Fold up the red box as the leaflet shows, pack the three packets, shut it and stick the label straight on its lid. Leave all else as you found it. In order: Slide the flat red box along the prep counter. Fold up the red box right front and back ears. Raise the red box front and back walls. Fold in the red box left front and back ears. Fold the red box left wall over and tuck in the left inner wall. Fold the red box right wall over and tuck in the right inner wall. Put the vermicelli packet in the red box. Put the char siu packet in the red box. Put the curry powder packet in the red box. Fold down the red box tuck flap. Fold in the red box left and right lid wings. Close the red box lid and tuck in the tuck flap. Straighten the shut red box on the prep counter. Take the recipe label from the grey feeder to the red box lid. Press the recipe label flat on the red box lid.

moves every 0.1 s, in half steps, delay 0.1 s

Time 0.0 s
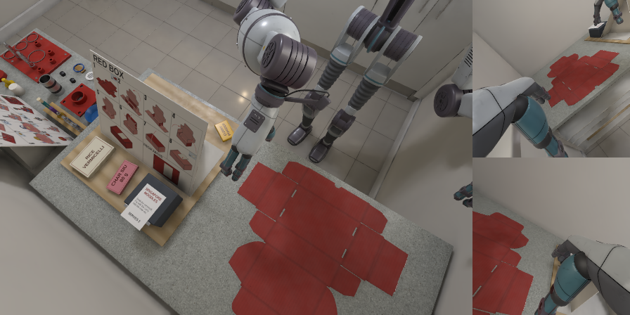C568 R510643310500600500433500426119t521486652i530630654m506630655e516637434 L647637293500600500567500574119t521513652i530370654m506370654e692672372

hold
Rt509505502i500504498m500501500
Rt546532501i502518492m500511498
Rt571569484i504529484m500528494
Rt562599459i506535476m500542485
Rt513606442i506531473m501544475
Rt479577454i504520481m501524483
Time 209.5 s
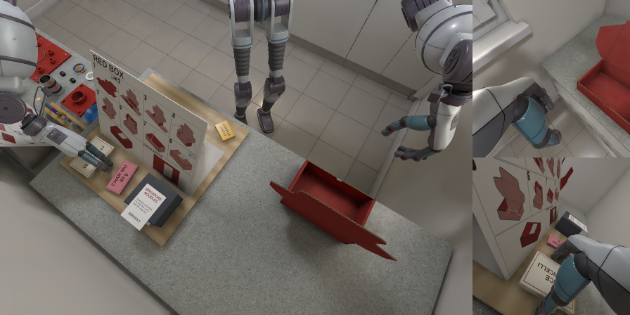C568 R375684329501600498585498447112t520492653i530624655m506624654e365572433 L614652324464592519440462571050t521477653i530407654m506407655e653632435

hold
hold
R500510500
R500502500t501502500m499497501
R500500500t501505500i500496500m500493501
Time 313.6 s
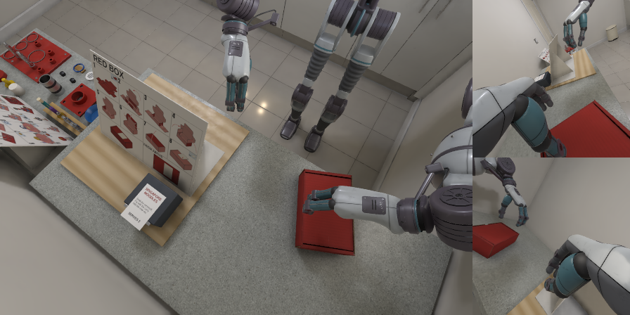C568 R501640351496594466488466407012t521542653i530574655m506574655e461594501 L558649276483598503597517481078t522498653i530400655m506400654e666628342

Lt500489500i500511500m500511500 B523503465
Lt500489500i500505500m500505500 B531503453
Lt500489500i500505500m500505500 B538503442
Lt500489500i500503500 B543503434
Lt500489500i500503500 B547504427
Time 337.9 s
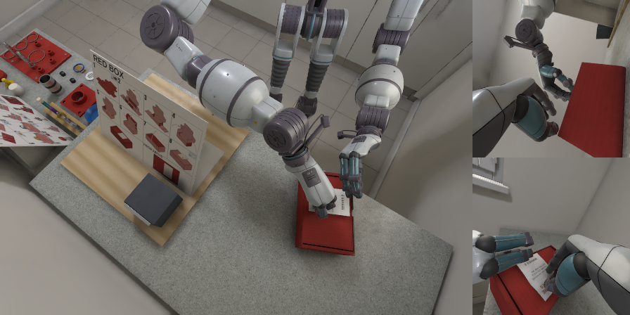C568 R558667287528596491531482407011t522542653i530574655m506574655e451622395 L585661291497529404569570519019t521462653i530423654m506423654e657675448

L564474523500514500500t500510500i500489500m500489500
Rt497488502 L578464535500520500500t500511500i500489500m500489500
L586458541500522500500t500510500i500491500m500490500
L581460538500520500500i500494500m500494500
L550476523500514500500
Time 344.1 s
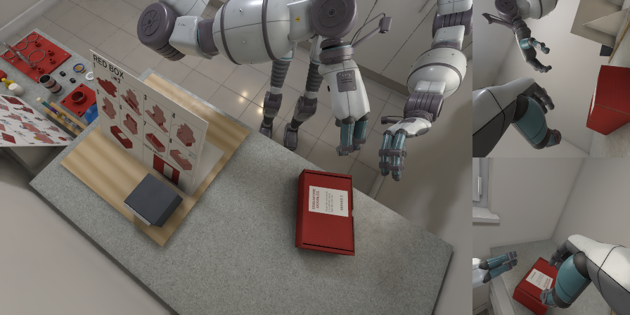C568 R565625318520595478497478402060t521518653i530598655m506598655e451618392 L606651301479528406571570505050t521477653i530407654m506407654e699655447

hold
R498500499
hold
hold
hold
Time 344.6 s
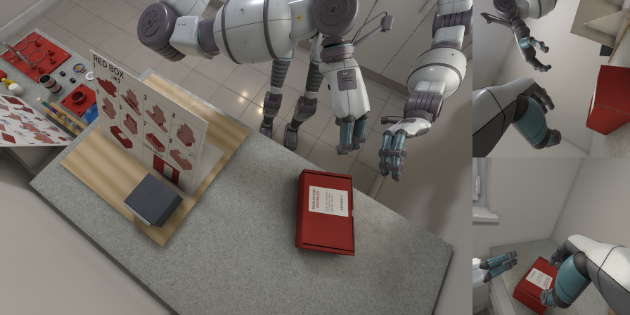C568 R565625318520596479497479402060t521518653i530598655m506598655e451618392 L606651301479528406571570506050t521477653i530407654m506407654e699655447

hold
hold
hold
hold
hold
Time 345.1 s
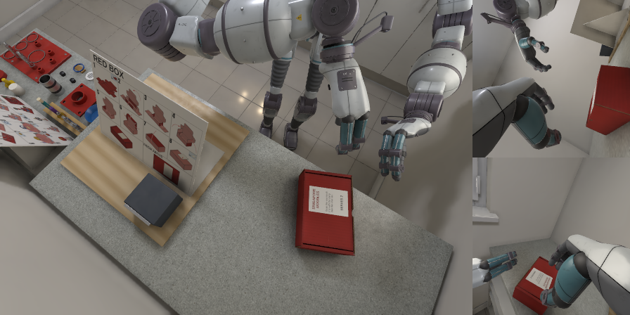C568 R564625318520596479497479402060t521518653i530598655m506598655e451618392 L606651301479528406571570506050t521477653i530407654m506407654e699655447

hold
hold
hold
hold
hold
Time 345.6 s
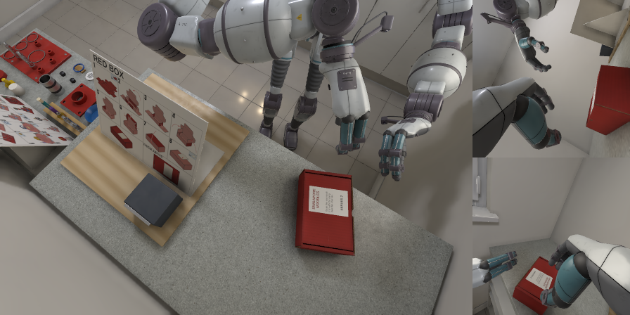C568 R565625318520596479497479402060t521518653i530598655m506598655e451618392 L606651301479528406571570506050t521477653i530407654m506407654e699655447

done
